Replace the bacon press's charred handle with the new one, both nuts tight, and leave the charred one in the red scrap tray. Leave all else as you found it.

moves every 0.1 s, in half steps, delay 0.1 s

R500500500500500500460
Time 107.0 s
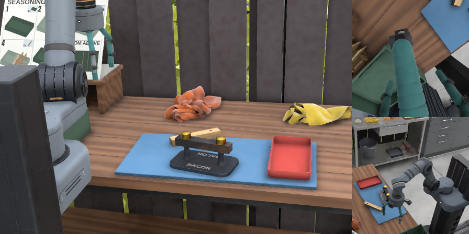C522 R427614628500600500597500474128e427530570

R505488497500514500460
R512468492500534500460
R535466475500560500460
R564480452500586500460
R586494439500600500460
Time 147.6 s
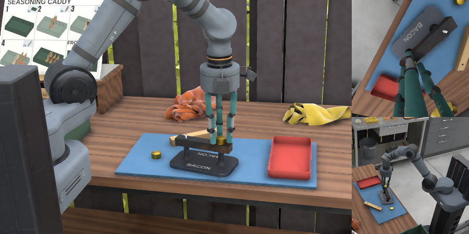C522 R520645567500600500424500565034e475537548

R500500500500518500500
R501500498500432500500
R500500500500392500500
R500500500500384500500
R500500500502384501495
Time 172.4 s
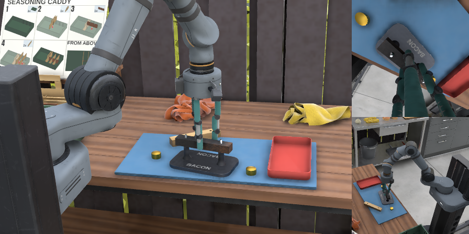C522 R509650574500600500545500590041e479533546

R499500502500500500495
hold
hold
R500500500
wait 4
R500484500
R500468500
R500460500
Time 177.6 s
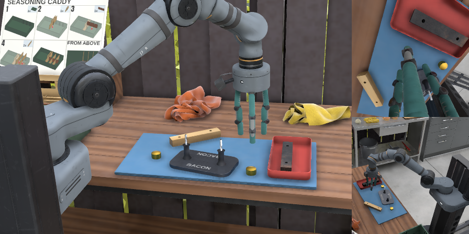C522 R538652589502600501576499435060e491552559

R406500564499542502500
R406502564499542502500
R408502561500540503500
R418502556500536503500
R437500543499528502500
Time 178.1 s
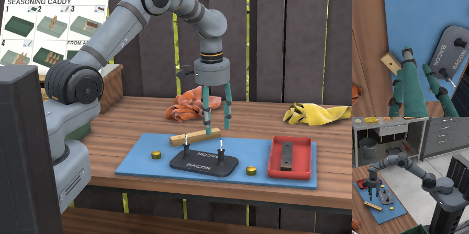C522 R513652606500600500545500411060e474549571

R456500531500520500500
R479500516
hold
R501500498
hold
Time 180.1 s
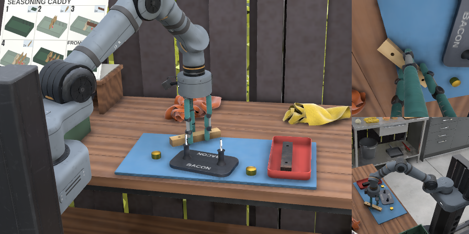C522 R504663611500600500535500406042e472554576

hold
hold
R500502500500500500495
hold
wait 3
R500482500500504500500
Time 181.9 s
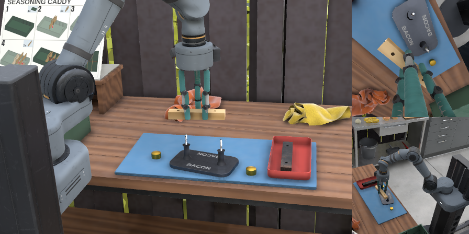C522 R505636583501600501477501403041e463532554

R498514409499536502500
R500512432497526500500
R501508453497518500500
R501504477
hold
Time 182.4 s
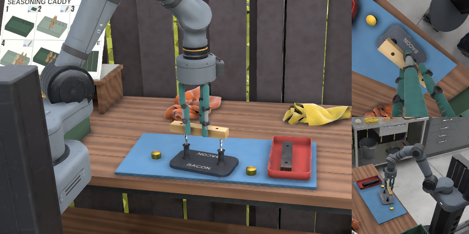C522 R505639567500600500456500410041e463529546

hold
R500500500
hold
R502500504
R505502507
R506502508
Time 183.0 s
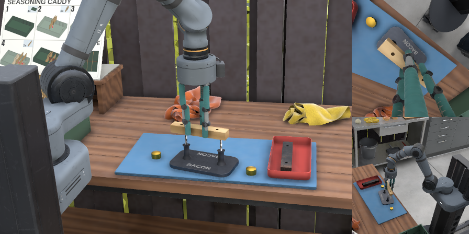C522 R506639567500600500456500410041e463530547

R506502508501500498500
R506502508
R505502510
R506504508
R505506507
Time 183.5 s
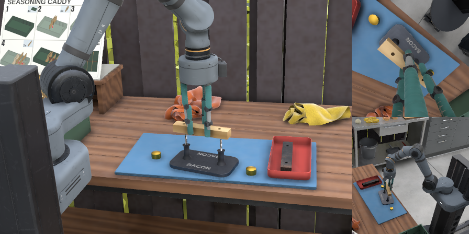C522 R507640570501600500456501410041e465531548

R505508504501500498500
R503510503
R500510500
R500510500
R500510500
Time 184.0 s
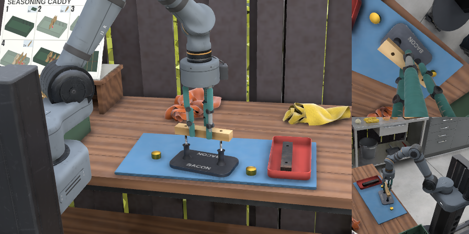C522 R508642571501600501456501410041e466532549

R500510500
R499510502
R499510502
R500510500
R500510500
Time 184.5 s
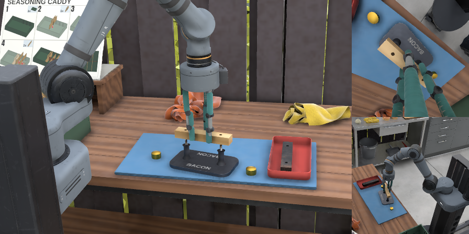C522 R508645571501600501456501410041e467533550

R500510500
R500508500
R500508500
R500510500
R500510500
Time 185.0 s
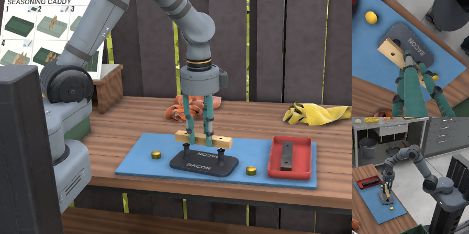C522 R508648571501600501456501410041e468534551

R500510500
R500510500
R500510500
hold
hold
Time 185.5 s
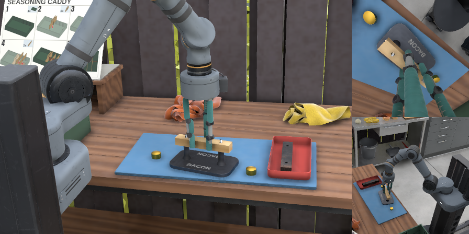C522 R508650571501600501456501410041e469535551

R500502500500500500513
hold
hold
hold
hold
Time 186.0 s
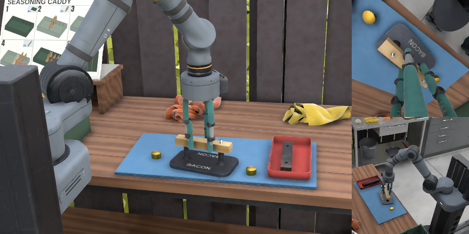C522 R508651571501600501456501410054e469535551

hold
R501496498
R500478500
R501454498500494500487
R507426495500470500500
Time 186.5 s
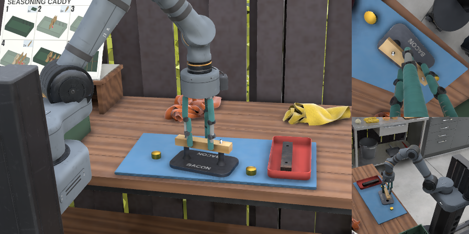C522 R508646570501600501458501409054e467533550

R518412491499442502500
R545422481499422502500
R573446467499410502500
R592480457499404502500
R596510453499404502500
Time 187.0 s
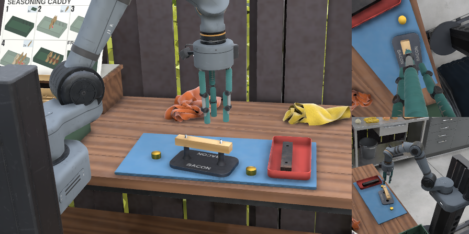C522 R522629564501600500528500404041e473530542

R586544458499404502500
R570572467500406500500
R547588479500408500500
R526590488500416500500
R511574496501434498500
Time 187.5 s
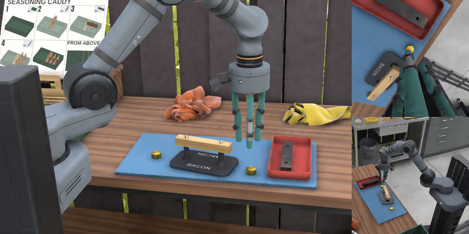C522 R538647556499600499591501459041e493541539

R503552500501456498500
R500526500501478498500
hold
hold
hold
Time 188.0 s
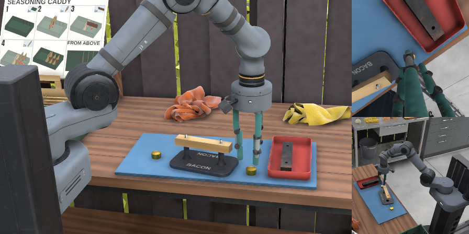C522 R539654556500600500598500479041e496544539

R502520501
R502540501
R502544501
R502534501
R500518500
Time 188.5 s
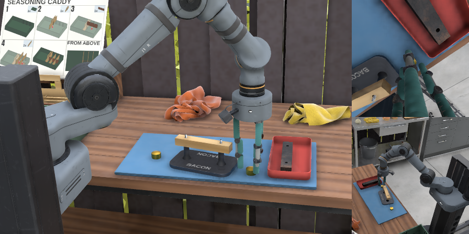C522 R539663557499600500598500479041e499548541

hold
hold
R500500500500500500482
hold
hold
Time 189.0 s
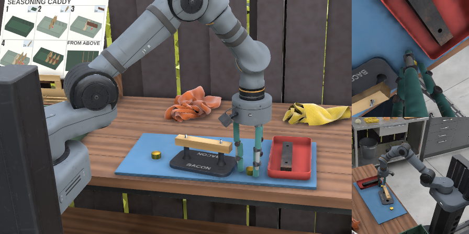C522 R539663556500600500598500479034e499548541

hold
hold
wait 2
R501500498500500500496
hold
hold
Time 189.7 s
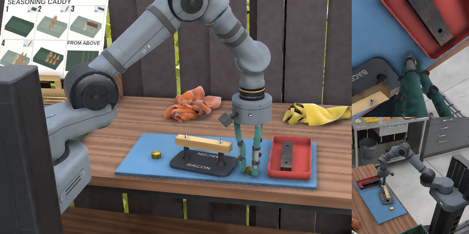C522 R539663556500600500598500479026e500548541

hold
hold
hold
hold
R499478502500480500500
R496452502500456500500
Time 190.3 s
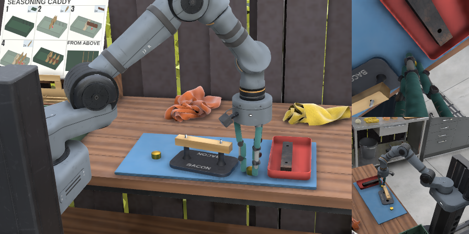C522 R539662556500600500599500484026e499547541

R488430505500426500500
R477420512500402500500
R463424521499390502500
R450434531499386502500
R438452539500388503500
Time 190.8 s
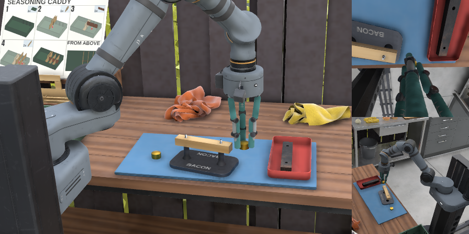C522 R532642561501600500574499567026e487535538

R434466541499392502500
R443480533499412502500
R457488526500436503500
R477496515500466503500
R493500505
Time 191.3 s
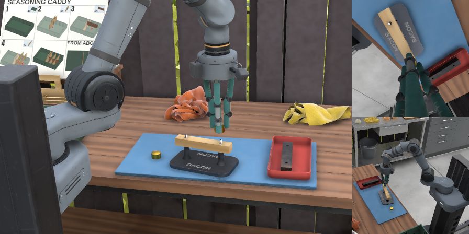C522 R518637569500600500512500599026e478530539

hold
R500500500500500500500
R500500500500498500500
R501502498500496500500
R504506495500492500500
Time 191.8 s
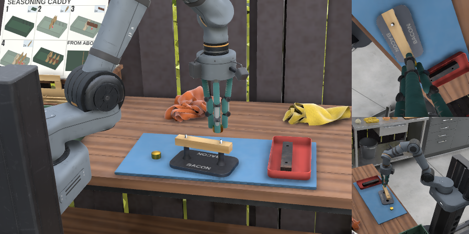C522 R518637569500600500510500599026e479530539

R505508494500490500500
R504508495500490500500
R504508495500490500500
R502508494500490500500
R501508496500490500500
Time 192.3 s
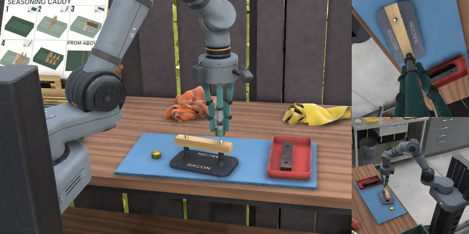C522 R519639567500600500500500600026e480531539

R503510497500492500500
R501510498500494500500
R500510500
R500508500
R500508500
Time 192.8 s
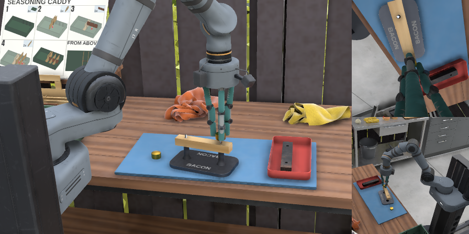C522 R520642567500600500496500600026e482532539

R500508500
R500508500
R500508500
R500506500
R499504502
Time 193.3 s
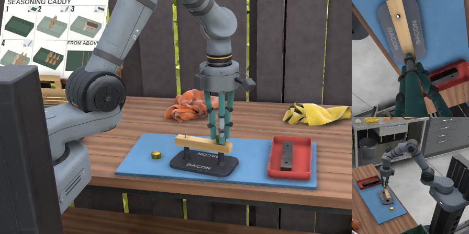C522 R520644567500600500496500600026e483533540

hold
hold
R499504502500548500500
R499504502500596500500
R499504502500614500500
R499504502500616500500
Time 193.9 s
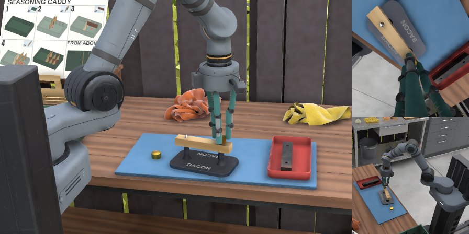C522 R520644567500600500550500587026e482533541

R499504502500616500500
R499504502500616500500
R499504502500618500500
R499504502500616500500
R499502502500616500500
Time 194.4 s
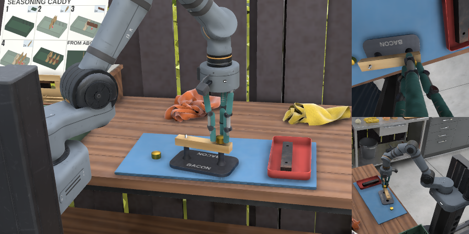C522 R520644567500600500600500497026e480533543

R499502502500616500500
R499502502498616499500
R499502502498616499500
R499502502500616500500
R499502502500616500500
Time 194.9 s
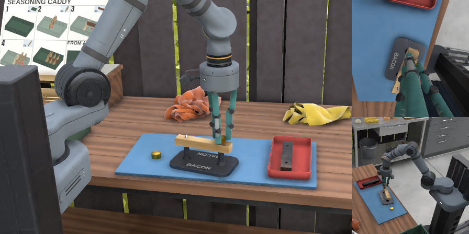C522 R520644567500600500543500410026e478534546

R499502502500616500500
R499502502500618500500
R499502502500616500500
R499502502500614500500
R499502502498616499500
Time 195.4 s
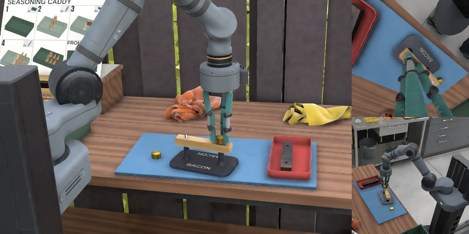C522 R520644567500600500440500420026e476536547

R499502502498614499500
R499502502500616500500
R499502502500616500500
R499502502500614500500
R499500502500616500500
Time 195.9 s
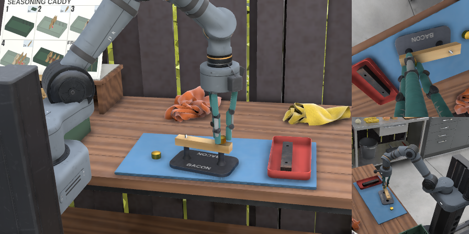C522 R520644567500600500401500516026e474537548

R499500502500616500500
R499502502498598499510
R499502502498518499508
R499500502500432500500
R501498498502392501500
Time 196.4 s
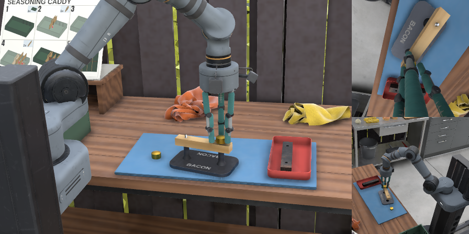C522 R520644567500600500414500552034e473538549

R501500498502384501500
R501500498500386500500
R500500500500384500500
R500500500500384500500
R500500500500386500500
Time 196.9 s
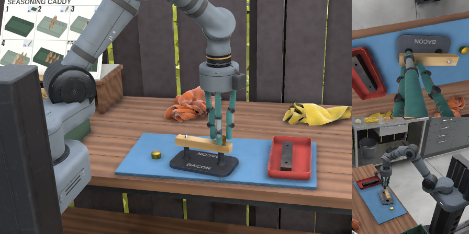C522 R520644567500600500415500448034e475536548

R500500500502384501500
R500500500500384503500
R500500500499386502500
R500500500500386500500
R500500500502384501500
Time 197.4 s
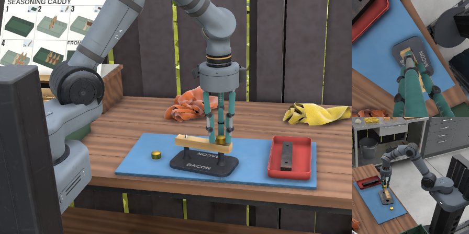C522 R520644567501600499507499400034e477535547

R500500500502384501500
R503500500502384501500
R500500500499386502500
R498500499499386502500
R500500500502384501500
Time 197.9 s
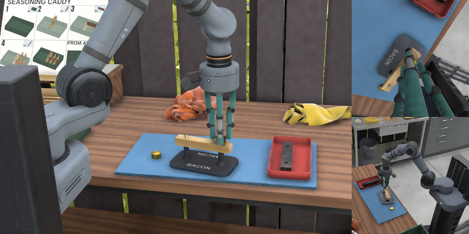C522 R520644567500600499592500461034e479533545

R500500500502386501500
R500500500500386500500
R500500500500384500500
R500500500500384500500
R501500498499386502500
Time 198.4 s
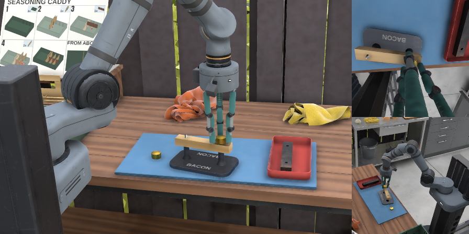C522 R520644567501600500578500563034e481533542

R501502498499386502500
R500502500502384501500
R500500500502400501489
R500498500500482500500
R500500500500568500500
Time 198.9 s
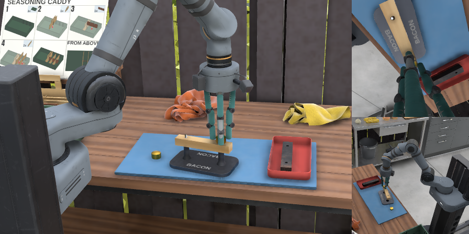C522 R520644566500600500510500599034e483533540

R499500502500608500500
R500500500500616500500
R500500500500616500500
R500502500500616500500
R500502500498616499500
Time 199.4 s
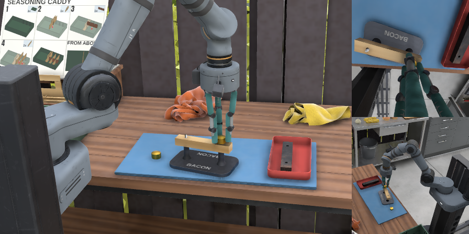C522 R520644567500600500592500539026e481533542

R500500500498614499495
R500500500500616500500
R500500500500616500500
R500500500500614500500
R500500500500614500500
